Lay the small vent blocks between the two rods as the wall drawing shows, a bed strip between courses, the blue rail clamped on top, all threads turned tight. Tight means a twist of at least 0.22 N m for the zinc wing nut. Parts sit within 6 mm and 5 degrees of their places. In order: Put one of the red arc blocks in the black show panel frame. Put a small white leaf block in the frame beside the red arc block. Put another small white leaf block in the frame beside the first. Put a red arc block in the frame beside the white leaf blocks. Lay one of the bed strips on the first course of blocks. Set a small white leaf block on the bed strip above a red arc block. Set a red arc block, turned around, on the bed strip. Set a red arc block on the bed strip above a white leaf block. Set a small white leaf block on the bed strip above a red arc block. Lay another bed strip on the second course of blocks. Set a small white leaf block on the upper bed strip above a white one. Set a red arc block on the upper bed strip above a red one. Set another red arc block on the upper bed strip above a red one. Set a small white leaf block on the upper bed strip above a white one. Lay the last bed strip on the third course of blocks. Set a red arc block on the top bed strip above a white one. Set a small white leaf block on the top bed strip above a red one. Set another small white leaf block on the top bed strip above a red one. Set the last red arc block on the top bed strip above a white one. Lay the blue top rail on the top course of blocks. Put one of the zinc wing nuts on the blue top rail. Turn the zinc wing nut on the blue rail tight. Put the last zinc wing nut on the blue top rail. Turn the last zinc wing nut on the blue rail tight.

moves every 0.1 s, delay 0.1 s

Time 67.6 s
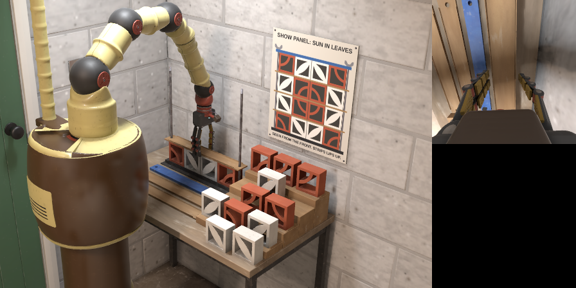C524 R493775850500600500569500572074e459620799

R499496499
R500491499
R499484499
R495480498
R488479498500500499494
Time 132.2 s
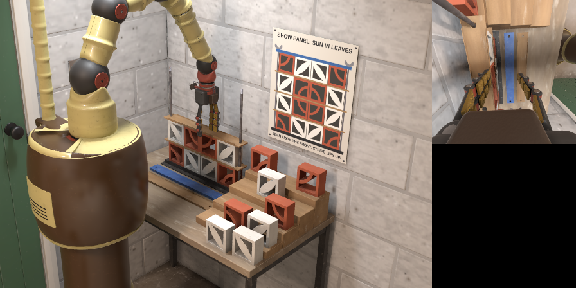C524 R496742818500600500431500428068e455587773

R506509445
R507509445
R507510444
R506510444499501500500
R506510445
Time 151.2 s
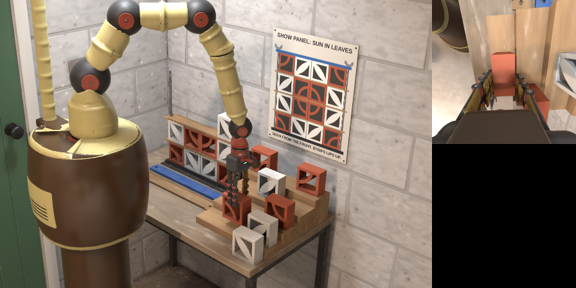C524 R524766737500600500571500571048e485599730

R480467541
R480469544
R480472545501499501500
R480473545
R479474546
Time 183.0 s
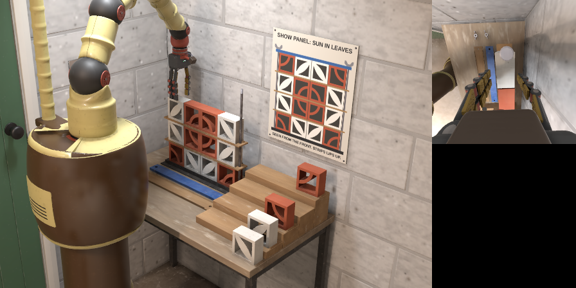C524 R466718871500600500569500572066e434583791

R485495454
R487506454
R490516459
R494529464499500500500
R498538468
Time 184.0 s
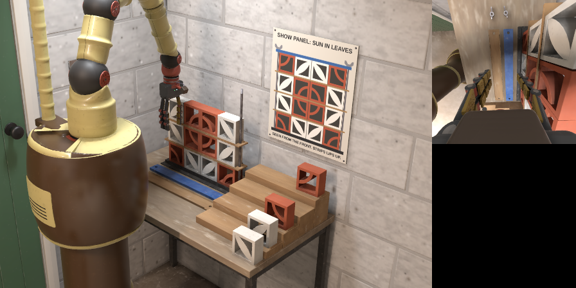C524 R460745836500600500569501572066e437587786

R503546477
R503546477
R503546478
R504544480
R503541482
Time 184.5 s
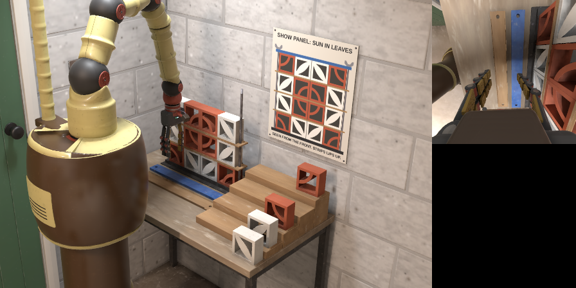C524 R461770824499600499569501572066e444605791

R502535486
R501529490
R501521495
R500515497
R500507498
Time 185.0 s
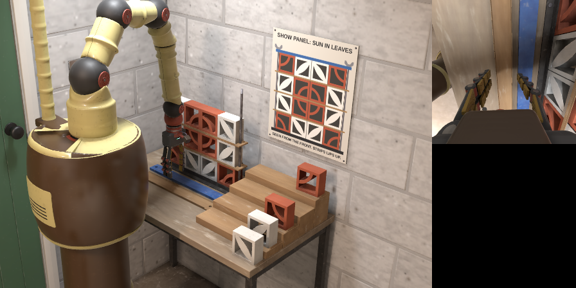C524 R462787819500600500569501572066e448617794

hold
hold
hold
R500504499
R500511500
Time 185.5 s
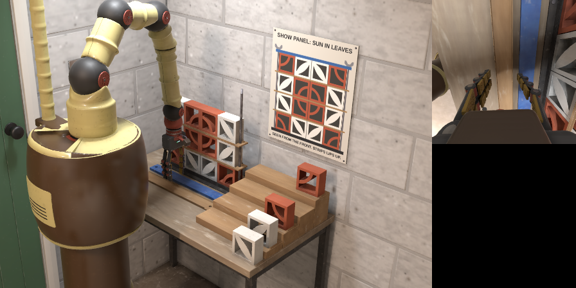C524 R462788819500600500569500572066e448618794

R499519500
R500524500
R500525499
R500521498
R500515498501499500500
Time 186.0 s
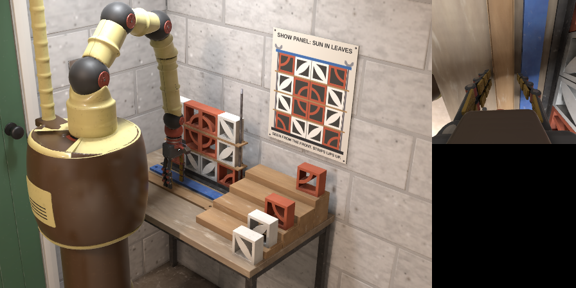C524 R462800820500600499569501572066e450630797

R500509498
R500504499
hold
hold
R500498499500500500480
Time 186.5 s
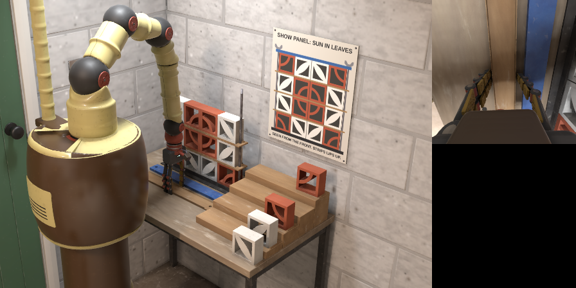C524 R462804819500600500568500573066e450633798

hold
hold
hold
hold
hold
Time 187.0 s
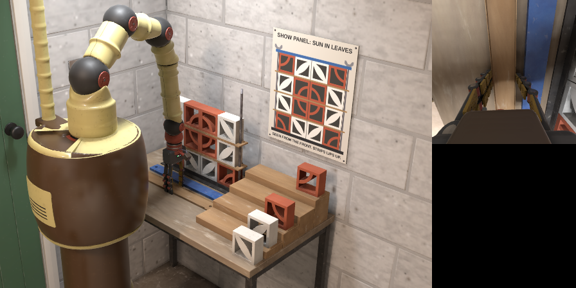C524 R462804819500600500568500573058e450633798

hold
hold
hold
hold
R499492499
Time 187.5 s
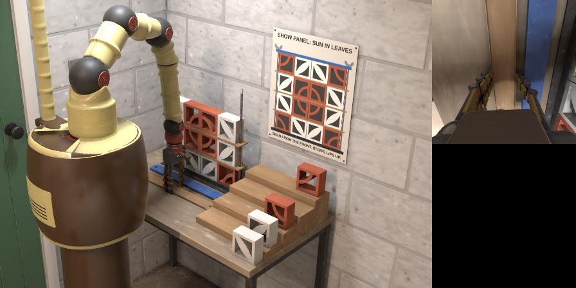C524 R462804819500600500568500573057e450633798

R500484499
R501474501
R502466501
R504456503
R505450504
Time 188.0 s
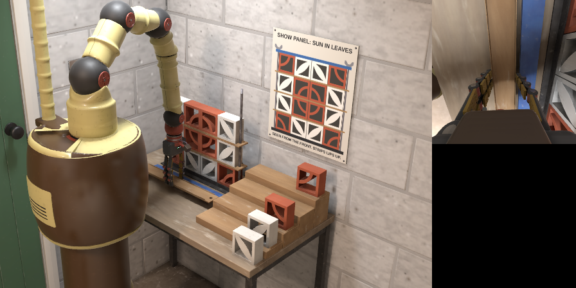C524 R463790820500600501568500573057e449620795

R506447505
R507446506
R508445507
R508445507
R507446507
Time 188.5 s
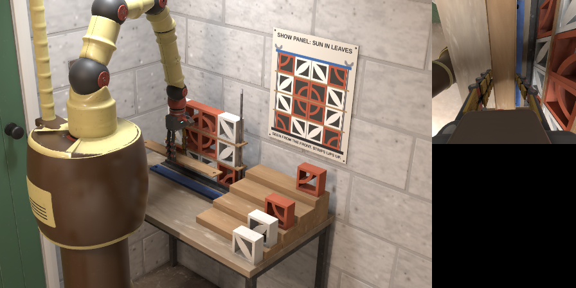C524 R467763824500600500568500573057e445597787

R508445508
R508445507
R508445508
R508446507
R508445508
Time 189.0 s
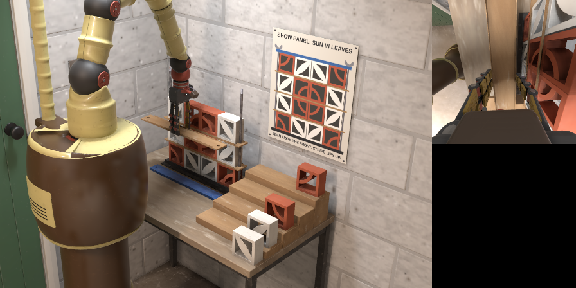C524 R471735828500600500568500573057e440579777

R508446507
R509446507
R510445508
R510445510500501500500
R510446510
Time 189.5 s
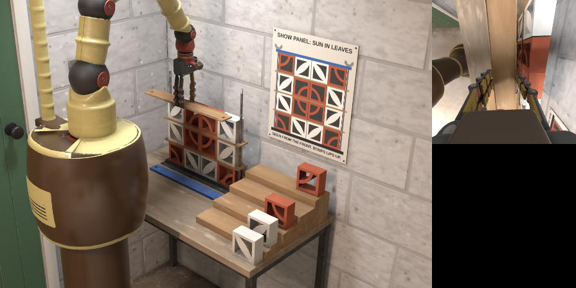C524 R475707833500600500569500573057e435566767

R512448511
R514450513
R517455516
R521465520
R524478523
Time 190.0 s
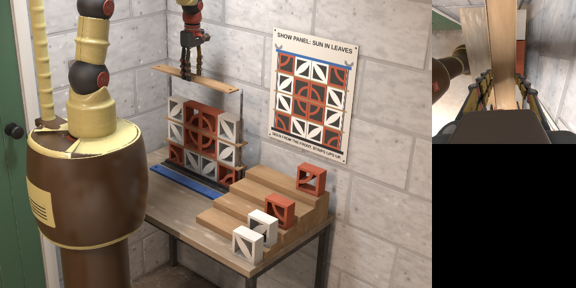C524 R484684841500600500569500572057e435561764

R523492523
R521503519
R513509511
R506509504
R501504499
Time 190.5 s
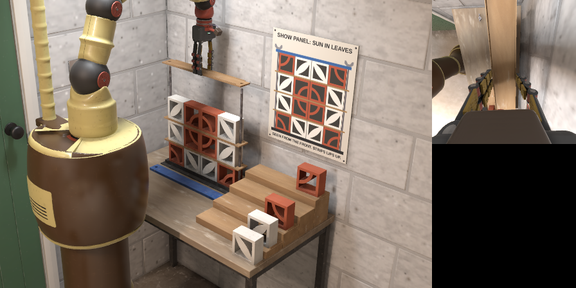C524 R493685851499600500569501572057e441567772

hold
hold
R500499499
hold
hold
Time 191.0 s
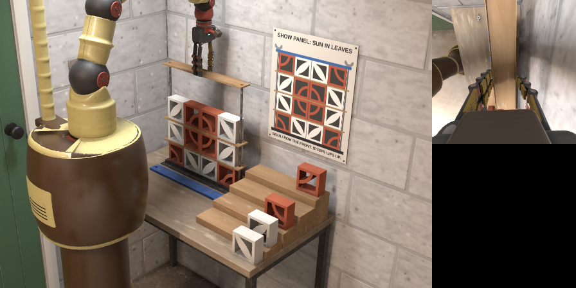C524 R493686851500600500569500572057e441568772

R500501498
R499503498
R499506498
R500506499
R500506498
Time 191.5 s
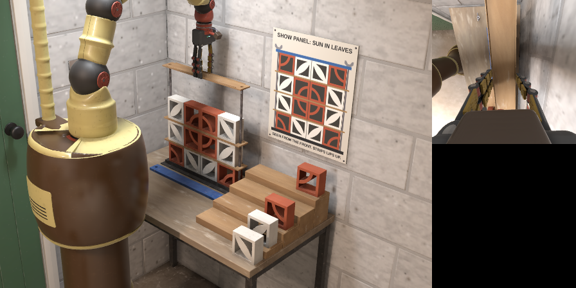C524 R493689851500600500569500572057e441569773

R500506498
R500506498
R500505498
R500504498
R500503498
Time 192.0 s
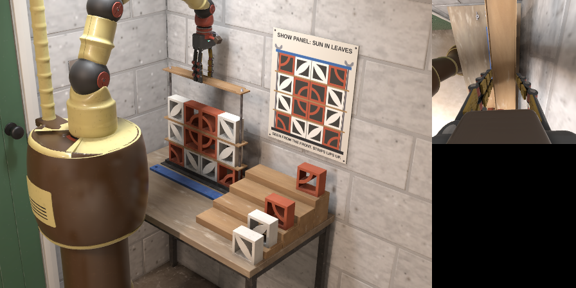C524 R493693851500600500569500572057e442570774

R500501498
hold
hold
R499502498
R499506498
R499510498
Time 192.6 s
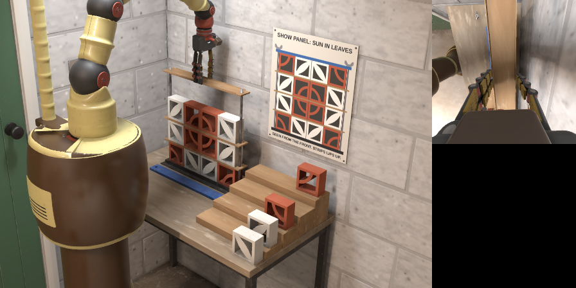C524 R493695850500600500569500572057e443571775

R500512498
R499513498
R499513498
R500512498
R500512498500500500500
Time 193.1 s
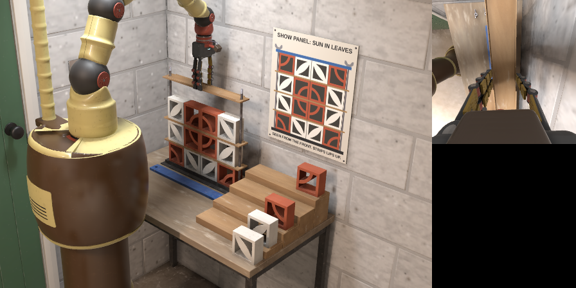C524 R492702850500600500569500572057e444574777

R500512498
R500513498
R500513499
R500512498
R499513498
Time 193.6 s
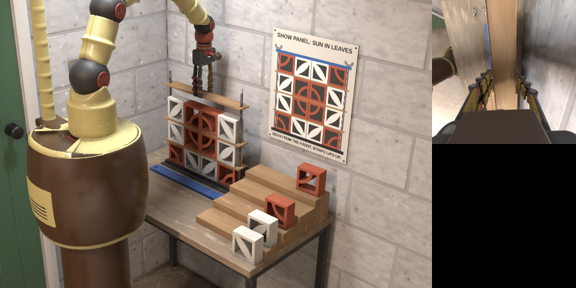C524 R493710851500600500569501572057e446578779

R499513498
R500513498
R500512498
R500511498
R500510499
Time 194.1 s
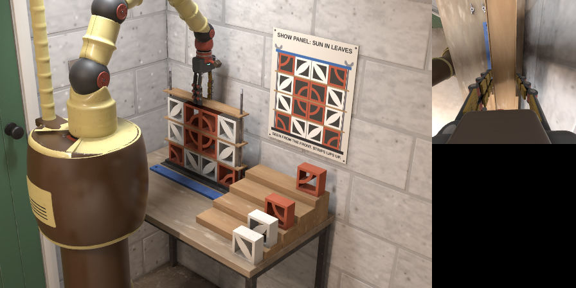C524 R492718850500600500569501572057e447582782

R500508499
R499506498
hold
hold
hold
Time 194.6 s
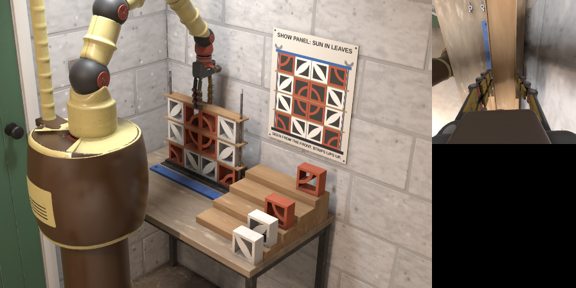C524 R492722850500600500569500572057e448584783

hold
R500500498500500500517
hold
hold
hold
hold
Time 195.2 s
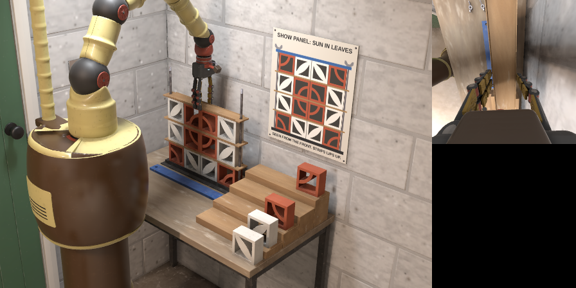C524 R492722850500600500569500572068e448584783

hold
hold
hold
R500494499
R500486499
R501479495
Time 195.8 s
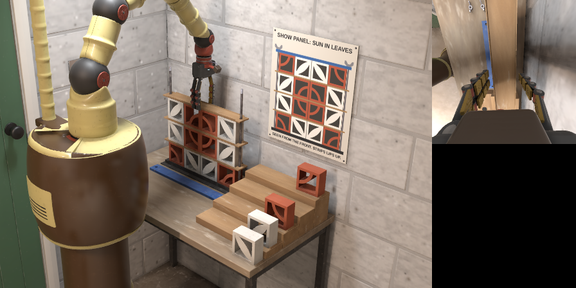C524 R492721850500600500569500572074e448583782

R502475489
R506478477500500500494
R511483463
R514491451
R516496446
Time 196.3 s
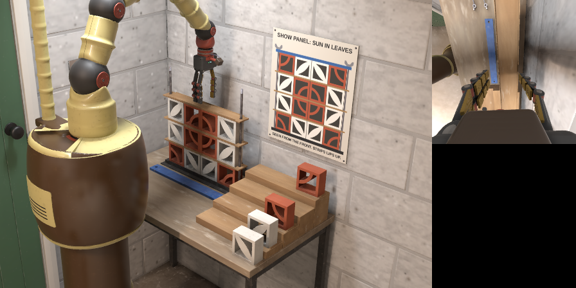C524 R496711839500600500569500572074e447574772

R518501445
R519504445499499500500
R520505446
R523505448
R528507451
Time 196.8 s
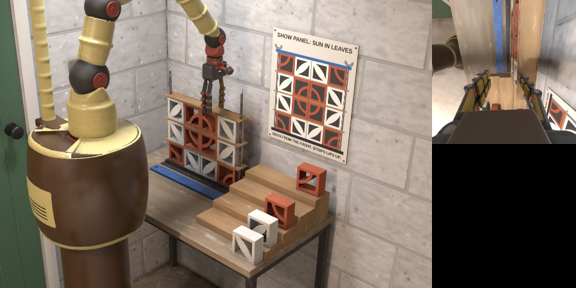C524 R505713811499600501568500573068e452569758

R533508454
R540508460
R545508466499499499500
R548509470
R550509474
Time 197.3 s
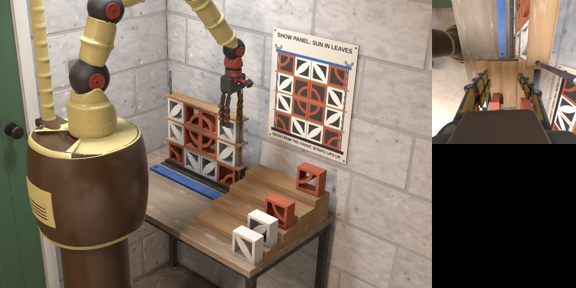C524 R525718790499600500568500574068e464574750

R551509477
R552509479
R553508480500499499500
R552509480
R552509481
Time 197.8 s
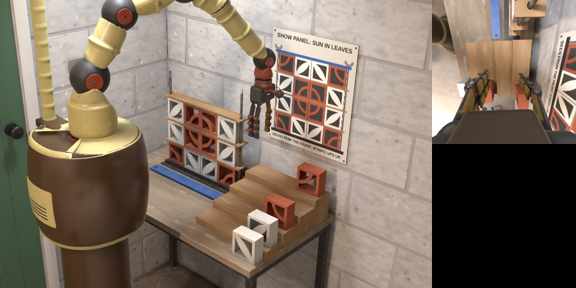C524 R552723778499600500567501574068e481587746

R552510482
R552510484
R552512485
R550514485
R547517486
